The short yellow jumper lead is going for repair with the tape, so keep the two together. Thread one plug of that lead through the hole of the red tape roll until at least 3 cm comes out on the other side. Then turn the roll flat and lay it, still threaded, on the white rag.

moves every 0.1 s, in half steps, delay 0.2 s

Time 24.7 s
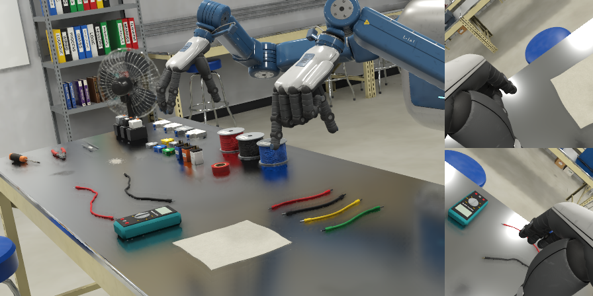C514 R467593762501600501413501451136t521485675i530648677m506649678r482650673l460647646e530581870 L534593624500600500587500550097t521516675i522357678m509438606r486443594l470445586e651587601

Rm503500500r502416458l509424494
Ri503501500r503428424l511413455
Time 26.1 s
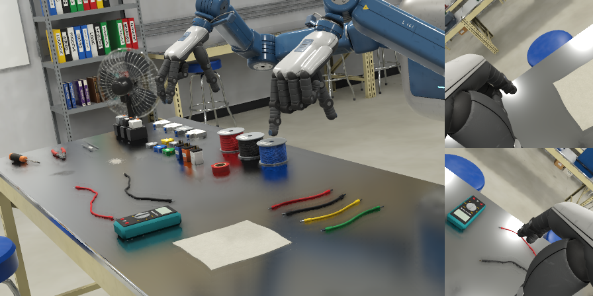C514 R467583762501600501413501451136t521484675i534648677m509649678r486557594l469555585e530574870 L534583624500600500587500550097t521516675i522357678m509438606r486443594l470444585e651580601

R501454499e496460490 L503454500e494460503
R503452500e496458493 L503454500e494458503
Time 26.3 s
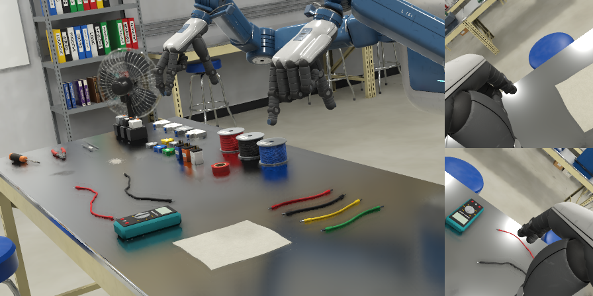C514 R467577762501600501413501451136t521484675i534648677m509649678r486557594l469555585e530568870 L534578624500600500587500550097t521516675i522357678m509438606r486443594l470444585e651574601

R506456500e496462493 L504458499e496462501
R506464500e496470493 L504466499e497470503
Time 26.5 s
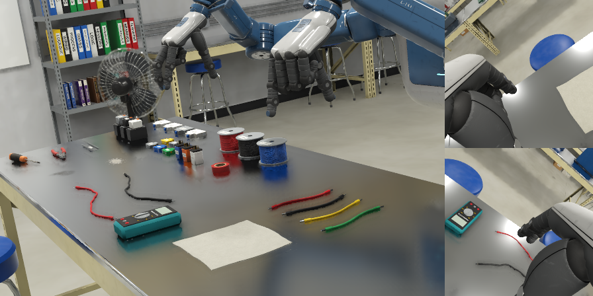C514 R467573762501600501413501451136t521484675i534648677m509649678r486557594l469555585e530564869 L534573624500600500587500550097t521516675i522357678m509438606r486443594l470444585e651570601

R503464500e497468491 L503464500e494468503
R501460499e496464490 L503460500e494464503
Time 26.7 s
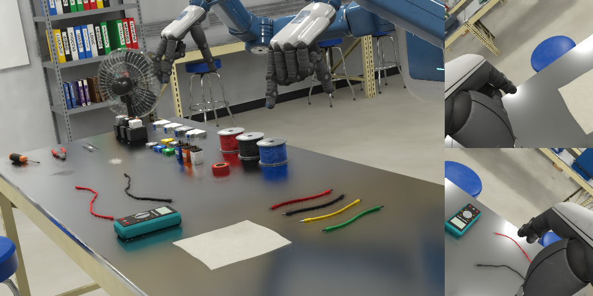C514 R467568762501600501413501451136t521484675i534648677m509649678r486557594l469555585e530559869 L534569624500600500587500550097t521516675i522357678m509438606r486443594l470444585e651565601

R503460500e497464491 L503462500e494464503
R504456499e497462491 L503458500e494462503
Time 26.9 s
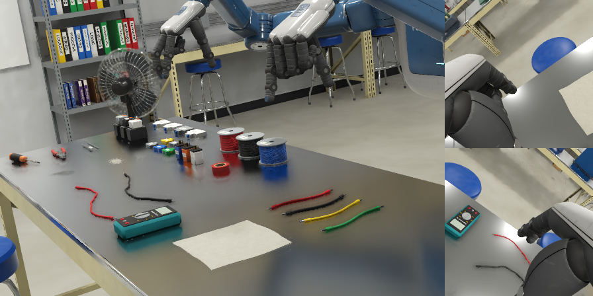C514 R467565762501600501413501451136t521484675i534648677m509649678r486557594l469555585e530555870 L534565624500600500587500550097t521516675i522357678m509438606r486443594l470444585e651561601

R503454500e497460491 L503454500e494458503
R503452500e496458490 L504452499e494456503
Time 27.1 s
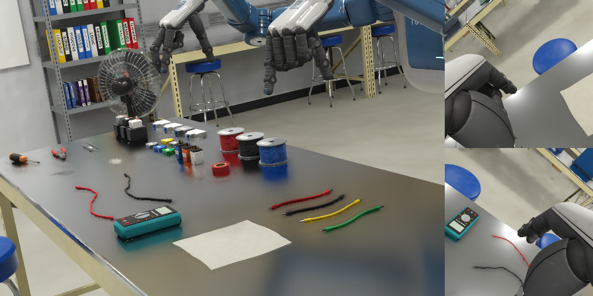C514 R467561762501600501413501451136t521484675i534648677m509649678r486557594l469555585e530551869 L534561624500600500587500550097t521516675i522357678m509438606r486443594l470444585e651557601

R506458500e496460493 L504458499e497460503
R504466499e499464496 L503468500e499466501
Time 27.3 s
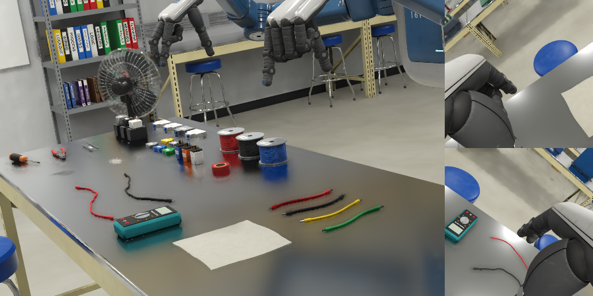C514 R467556762501600501413501451136t521484675i534648677m509649678r486557594l469555585e530547869 L534556624500600500587500550097t521516675i522357678m509438606r486443594l470444585e651552601

R503480500e497478494 L503480500e497478503
R503490500
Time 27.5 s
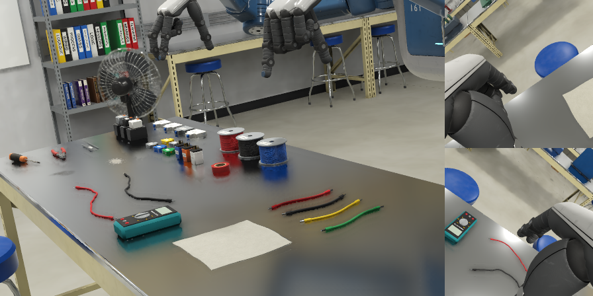C514 R467551762501600501413501451136t521484675i534648677m509649678r486557594l469555585e530542870 L534552624500600500587500550097t521516675i522357678m509438606r486443594l470444585e651548601

hold
hold
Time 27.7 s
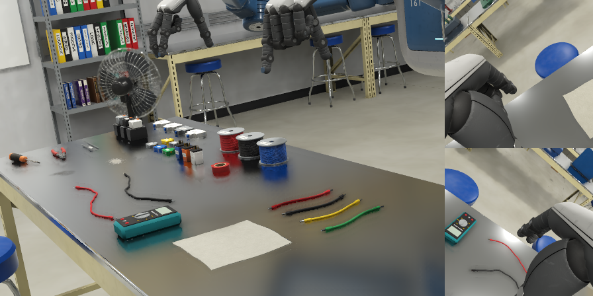C514 R467550762501600501413501451136t521484675i534648677m509649678r486557594l469555585e530539870 L534550624500600500587500550097t521516675i522357678m509438606r486443594l470444585e651545601

hold
hold
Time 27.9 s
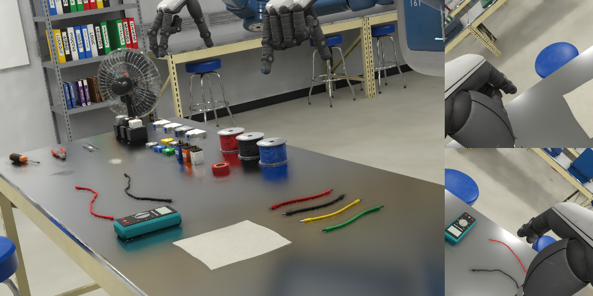C514 R467550762501600501413501451136t521484675i534648677m509649678r486557594l469555585e530539870 L534551624500600500587500550097t521516675i522357678m509438606r486443594l470444585e651545601

R506508506t500502501i500497501m500498500 L506508506500508500500t500498501i499501500
R507520513t500506502i500494501m500494500 L503524511500514500500t500495501i500504500
